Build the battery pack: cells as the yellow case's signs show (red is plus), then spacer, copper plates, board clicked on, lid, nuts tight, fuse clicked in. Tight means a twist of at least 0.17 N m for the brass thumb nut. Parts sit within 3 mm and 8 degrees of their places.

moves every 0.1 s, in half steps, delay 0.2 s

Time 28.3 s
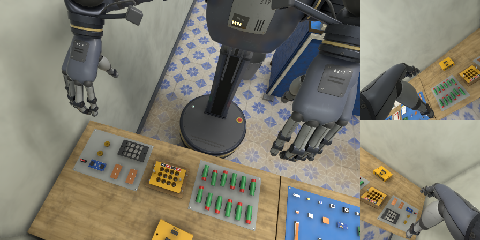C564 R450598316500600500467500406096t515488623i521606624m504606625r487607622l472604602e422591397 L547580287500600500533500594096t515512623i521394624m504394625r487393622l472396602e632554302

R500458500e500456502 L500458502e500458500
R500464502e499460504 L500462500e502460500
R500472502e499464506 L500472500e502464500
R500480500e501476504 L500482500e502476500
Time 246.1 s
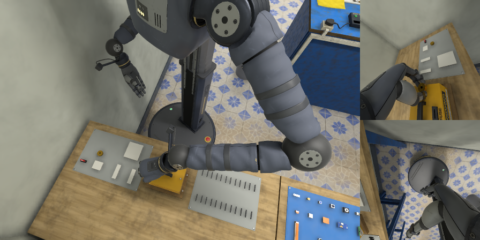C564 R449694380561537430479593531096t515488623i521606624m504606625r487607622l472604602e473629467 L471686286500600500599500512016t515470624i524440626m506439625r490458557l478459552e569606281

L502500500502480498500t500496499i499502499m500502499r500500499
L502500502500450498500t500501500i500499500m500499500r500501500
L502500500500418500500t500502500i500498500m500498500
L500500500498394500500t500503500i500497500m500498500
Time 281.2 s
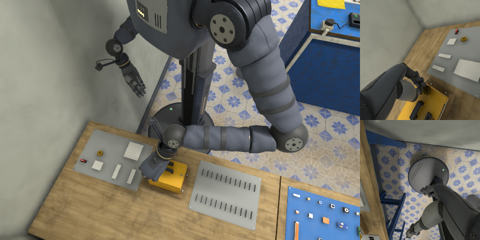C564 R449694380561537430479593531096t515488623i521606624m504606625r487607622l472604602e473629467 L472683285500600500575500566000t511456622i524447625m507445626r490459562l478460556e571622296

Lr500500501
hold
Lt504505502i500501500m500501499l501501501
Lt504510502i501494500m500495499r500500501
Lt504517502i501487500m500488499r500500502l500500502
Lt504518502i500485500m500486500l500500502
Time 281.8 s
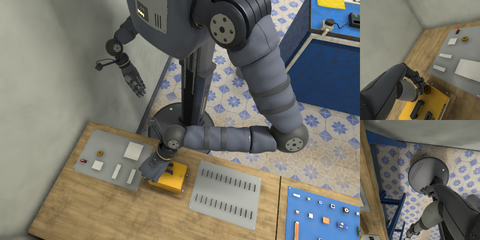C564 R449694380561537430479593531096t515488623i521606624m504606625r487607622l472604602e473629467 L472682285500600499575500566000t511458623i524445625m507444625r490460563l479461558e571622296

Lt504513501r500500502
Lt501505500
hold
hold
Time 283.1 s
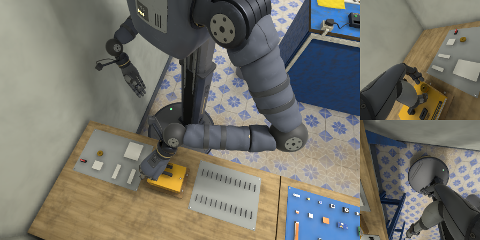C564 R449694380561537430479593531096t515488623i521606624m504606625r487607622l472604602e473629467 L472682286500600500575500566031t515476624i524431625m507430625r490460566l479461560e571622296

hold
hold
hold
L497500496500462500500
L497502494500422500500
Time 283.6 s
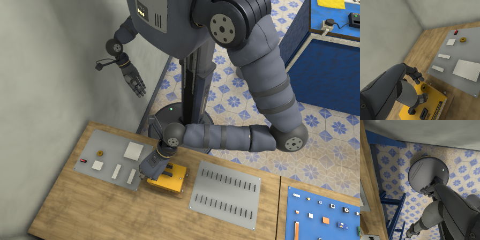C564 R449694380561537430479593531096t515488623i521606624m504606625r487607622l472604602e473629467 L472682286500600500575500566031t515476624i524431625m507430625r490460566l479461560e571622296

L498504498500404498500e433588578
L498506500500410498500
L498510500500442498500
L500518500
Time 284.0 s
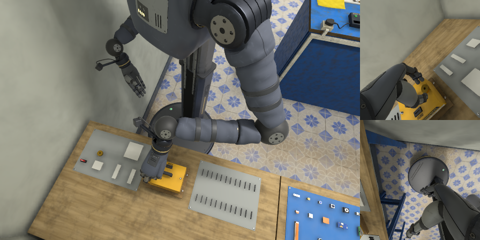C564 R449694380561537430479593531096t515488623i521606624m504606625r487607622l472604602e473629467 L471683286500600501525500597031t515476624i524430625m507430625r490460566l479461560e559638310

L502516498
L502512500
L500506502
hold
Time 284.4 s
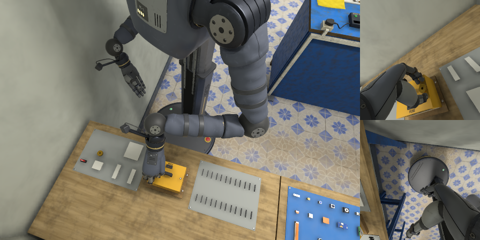C564 R449694380561537430479593531096t515488623i521606624m504606625r487607622l472604602e473629467 L471685285500600501516499599031t515476624i524430625m507430625r490460566l479461560e556640313

hold
hold
L502500498500492500500t500498500i500501500m500501500
L502500500500482502500t500499500
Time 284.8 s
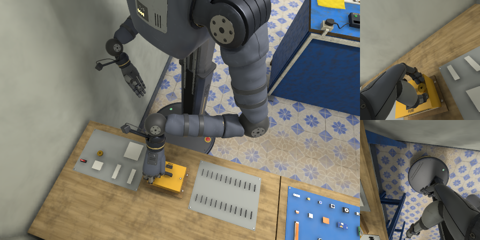C564 R448694380561537430479593531096t515488623i521606624m504606625r487607622l472604602e473629467 L471686286501600500516499599031t515476624i524430625m507430625r490460566l479461560e556640314

L500500500500470500500
L500500500500460500500
L498500500500466500500
L500500500500480498500
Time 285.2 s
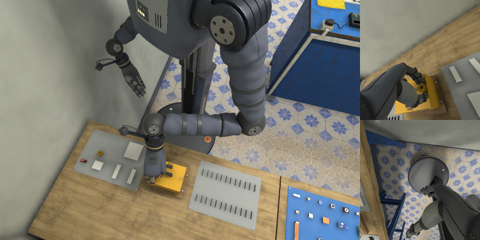C564 R449694380561537430479593531096t515488623i521606624m504606625r487607622l472604602e473629467 L471686286500600501500499600029t515475624i524431625m507431625r490460566l479461560e551644318

L500500500498492498500
hold
L500500500500500500500
hold
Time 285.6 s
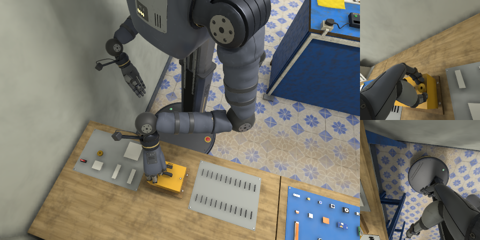C564 R449694380561537430479593531096t515488623i521606624m504606625r487607622l472604602e473629467 L471686286500600500486500599029t515475624i524431625m507431625r490460566l479461560e548645320

L500500500t500496500i500504500m500505500
Lt500488500i500512500m500512500
L502500502500502500500t500496499i500502499m499502499
Lt501486496i499505498m499504497r500500498l500500498
L502500500500504500500t503473489i498510496m499510494r500500497e506496491
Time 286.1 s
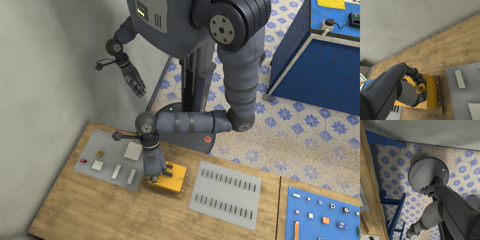C564 R449694380561537430479593531096t515488623i521606624m504606625r487607622l472604602e473629467 L471686286500600500487500599018t515471625i524438626m507437626r490460566l479461560e548645320

Lt503469487i498514495m499513494l501500497
L502498498500504500500t503468485i497516493m499514493r500500497
L502498498500508500500i497516494m500513494r500500497l501499497
L502498498500514500500t503467485i497518494m500515494
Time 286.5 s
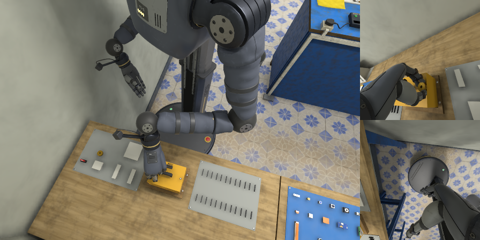C564 R448694380561537430479593531096t515488623i521606624m504606625r487607622l472604602e473629467 L471686286500600500489500599014t516468624i524438625m505439624r490460563l479461557e549645319

L502498498500528500500r500500497l500500498
L502498498500546502500i497518493m500515493l500500498
L502500498500554502500t501466484r499499497l500500498
L500500500500552500500e548460454
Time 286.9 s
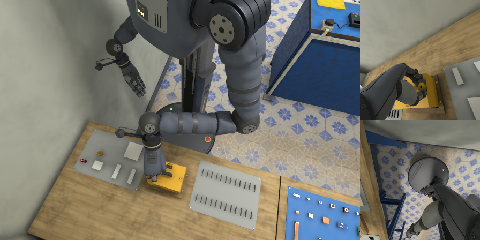C564 R449694380561537430479593531096t515488623i521606624m504606625r487607622l472604602e473629467 L471686286500600500509500600014t519468624i524438625m505441624r491460559l479460554e555641315

L500498500500534500500t497466484m500511495l500499498
hold
Lt493468484i496519492r500499499l500499499
L498498498500502500500
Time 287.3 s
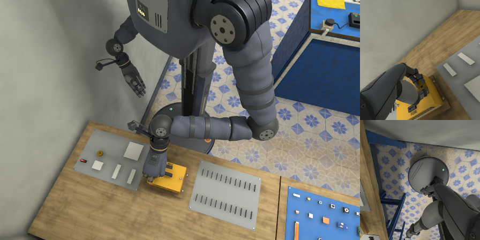C564 R449694380561537430479593531096t515488623i521606624m504606625r487607622l472604602e473629467 L472686286500600500533500594012t522467624i525438625m505441623r490459557l479459552e561636309

Lt492468485m501512494r500499499
hold
L500498498500504500500
L500498500500520500500t491468484r500499499
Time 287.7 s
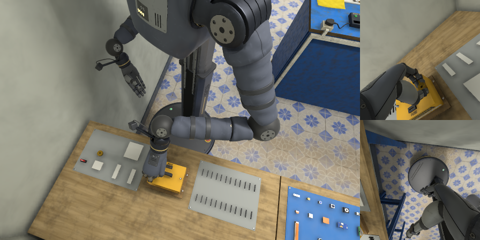C564 R449694380561537430479593531096t515488623i521606624m504606625r487607622l472604602e473629467 L472686286500600500534500594012t522467624i524437625m505441624r490458556l478459551e561636309

L500500500500534500500
L500500500500528500500t489468484
hold
hold
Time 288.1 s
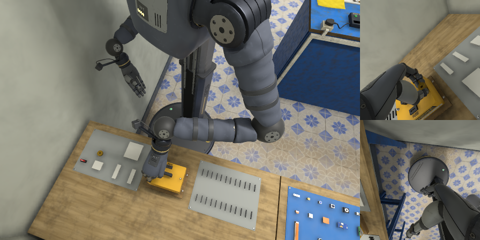C564 R449694380561537430479593531096t515488623i521606624m504606625r487607622l472604602e473629467 L472686286500600500547500588012t522467624i524437625m505441624r490457556l478459551e565632305

Lt487468484
L500498500500504500500
L500498498500518502500
L498498498500530502500
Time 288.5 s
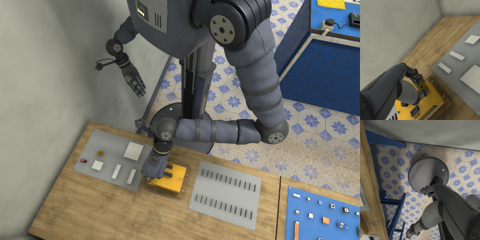C564 R449694380561537430479593531096t515488623i521606624m504606625r487607622l472604602e473629467 L472686286500600500549500587013t522467624i524437625m505441624r490457556l478459551e565632305

L498498500500524500500t502470487i497523491m500512495
Lt515482493i498515495m499512495
Lm499514493
Lt513483492i497512495m499517492
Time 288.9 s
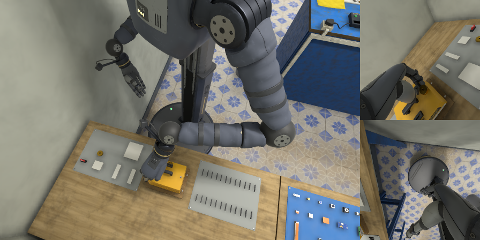C564 R448694380561537430479593531096t515488623i521606624m504606625r487607622l472604602e473629467 L471686285500600500562500579000t505449617i524447623m506442624r490457556l478459551e567628301

L505502507t511487494i497511496m499516493
L503498506t509492497i497509497m497514494
L503492506t508497500i498507498m496512496
L503486506t508501502i500505499m497510497
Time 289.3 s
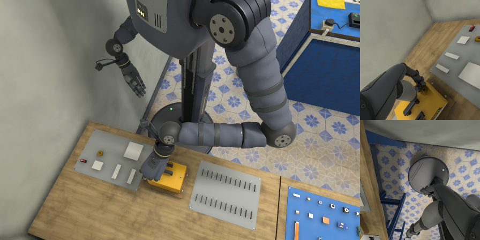C564 R449694380561537430479593531096t515488623i521606624m504606625r487607622l472604602e473629467 L471685285500600499562501579000t509447617i523447624m509442625r490457556l478459551e567628301

L503484506t507503502i500502499m498508497
L503488506t506504503i500501500m499507497
Lt504506503i500499500m500503498r500500501
Lt503511504i501495502m500499500r500502508l501502506
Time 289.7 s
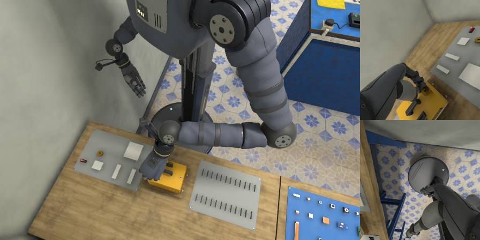C564 R449694380561537430479593531096t515488623i521606624m504606625r487607622l472604602e473629467 L471683285500600500562500579000t512452620i523449624m506443626r490457556l478459551e568628301

Lm500499500
Lm500499500r500501505
Li500499500r500500502l500500502
Li500499500m500499500r500500502l500500502
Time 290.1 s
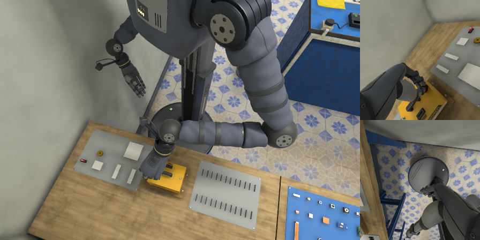C564 R449694380562537430479593531096t515488623i521606624m504606625r487607622l472604602e473629467 L471683285500600500562500579003t515462624i524444626m507443626r490459563l479461556e568628301

Lt500509500i500491500m500491500
Lt500513500i500487500m500487500r500500502l500500502
L500498502r500501501
hold
hold
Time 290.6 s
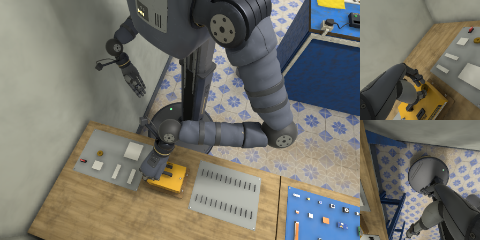C564 R449694380561537430479593531096t515488623i521606624m504606625r487607622l472604602e473629467 L471683285500600500562500579024t515473625i524433626m507433625r490459566l479461559e568628301

L500498500
hold
hold
L500498500
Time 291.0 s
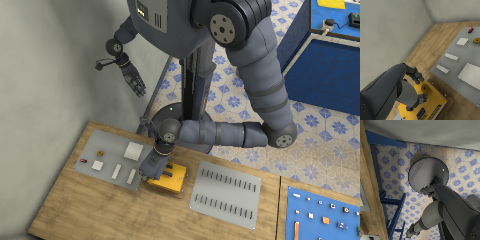C564 R449694380561537430479593531096t515488623i521606624m504606625r487607622l472604602e473629467 L471682286500600500562500579031t515476624i524430626m507430625r490460566l478461560e568628301

hold
hold
hold
L492476502500502500500t500502500i500498500m500498500
L475456507500504500500
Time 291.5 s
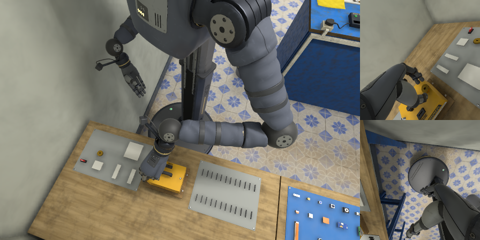C564 R449694380561537430479593531096t515488623i521606624m504606625r487607622l472604602e473629467 L471682286500600500562500579031t515476624i524430626m507430625r490460566l478461560e568628301

L437460522500510500500
L399480536500516500500
L378494542500520500500
L374504543500520500500e383538504
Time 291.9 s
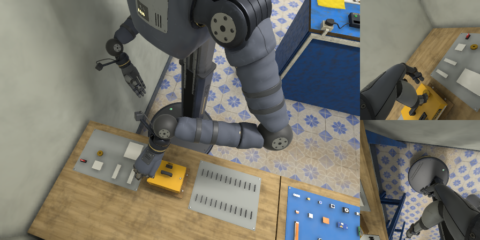C564 R449694380561537430479593531096t515488623i521606624m504606625r487607622l472604602e473629467 L459675290500600500567500574034t515478624i524429626m507428625r490460566l478461560e556633300

L378514544500520500500e385528508
L382522541500520500500e390522513
L384534541500520502500e396516518
L386548540500520502500e402508521
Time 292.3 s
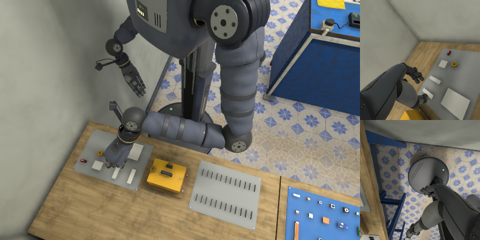C564 R448694380561537430479593531096t515488623i521606624m504606625r487607622l472604602e473629467 L436677298501600500576500565034t515478624i524428626m507428625r490460566l478461560e531640302

L399568536500520502500
L416584528500518502500
L448586518500516502500
L477574508500512502500
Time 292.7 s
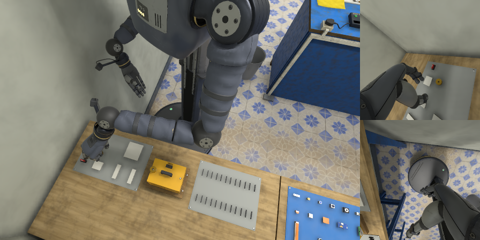C564 R448694380561537430479593531096t515488623i521606624m504606625r487607622l472604602e473629467 L413688306501600500585499553034t515478624i524428626m507428625r490460566l478461560e512641307

L496548501
L502522500
L502508500
hold
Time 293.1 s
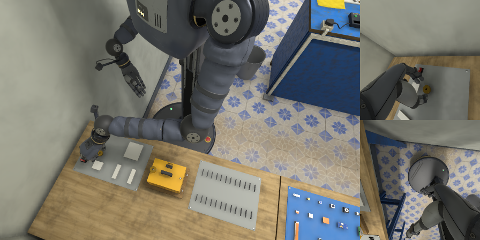C564 R449694380561537430479593531096t515488623i521606624m504606625r487607622l472604602e473629467 L408701308500600500588500547034t515478624i524428626m507428625r490460566l478461560e509642310

hold
hold
L502514500t500494500i500507500m500505500
L502526502
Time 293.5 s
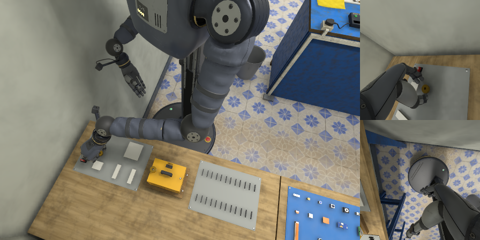C564 R449694380561537430479593531096t515488623i521606624m504606625r487607622l472604602e473629467 L408702308500600500588500547034t515478624i524428626m507428625r490460566l478461560e509642310

L500524502t500495500i500507500m500505500
L500514500t500495500i500507500m500505500
L500506500t500496500i500507500m500505500
Lt500501500i499502499m500505500
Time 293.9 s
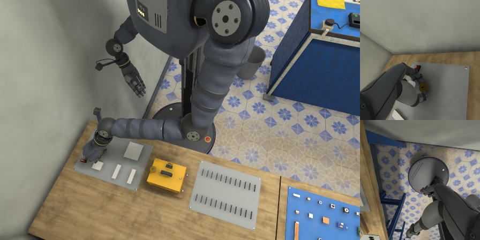C564 R449694380561537430479593531096t515488623i521606624m504606625r487607622l472604602e473629467 L408706308500600500588500547022t515472624i524436626m507434625r490460566l478461560e509642311

Li499501499m500506500
L500498500t501493498i499506498m500502499l500500499
L502480500500496500500t501486496i499508498m500502498r500500497l500500497
L507456497500488500500t501486497l501500497e509498494
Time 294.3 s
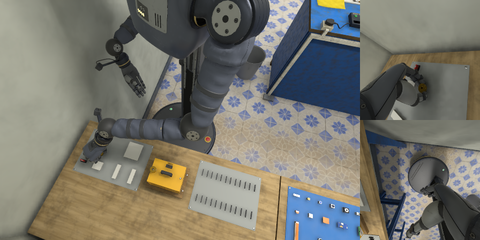C564 R449694380561537430479593531096t515488623i521606624m504606625r487607622l472604602e473629467 L408706308500600500588500547018t515473625i524439626m507439626r490460566l478461560e509642311

L533434490500470500500m499503498r500500497e528504497
L561422478500454500500r500500497l501499498
L588428471500446500500i499508498m500505498l501500498
L605440466500442498500t501487496m500505498r500500497l500500498
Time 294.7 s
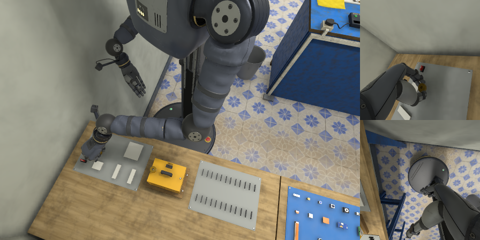C564 R448694380562537430479593531096t515488623i521606624m504606625r487607622l472604602e473629467 L413696307500600500580500560016t515470624i524439626m506438625r490460562l479461557e515643311

L613454462500440498500t501486496i498509497m500506498r500500497l500500498
L616462459500440498500t502485496i498509497l500500498e567508518
L618470459500440498500r500499498l500499498e568504515
L620474459500440498500l500499498e565502518
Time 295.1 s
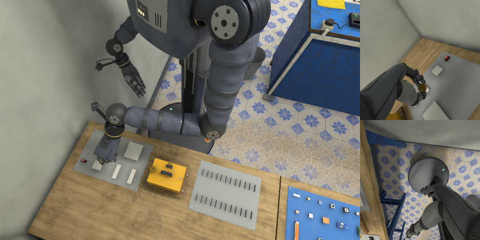C564 R449694380562537430479593531096t515488623i521606624m504606625r487607622l472604602e472629467 L434684299499600500549500587016t514470624i524440626m506438625r490460559l479460554e529646315

L621480461500440498500i498509497e563500521
L621484461500442498500r499499499l500499499
L622488458500442498500
L622490458500440498500
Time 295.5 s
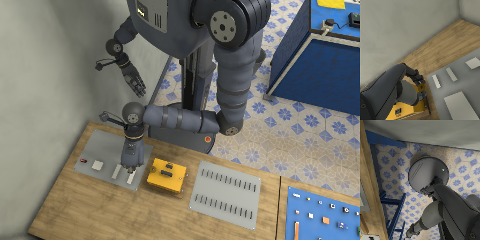C564 R449694380562537430479593531096t515488623i521606624m504606625r487607622l472604602e473629467 L460679291499600500507500600016t514470624i525440626m506438625r490459557l479459552e543646319

L622496458500440498500r500498499e555490522
L619502461500442498500e553488520
L598510467500452498500e541490521
L571516476500464498500e526494519
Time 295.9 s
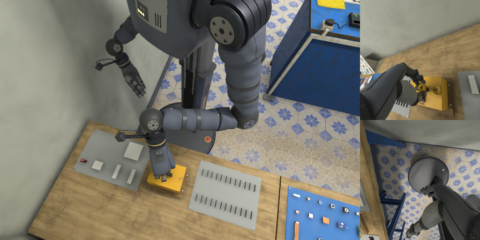C564 R449694380561537430479593531096t515488623i521606624m504606625r487607622l472604602e473629467 L488677281499600500461500592016t514470624i525440626m506438625r490457556l478458551e556644324

L538516487500480498500
L513510495500492500500t503489497i498507498m500504498
L500504500
L498502500
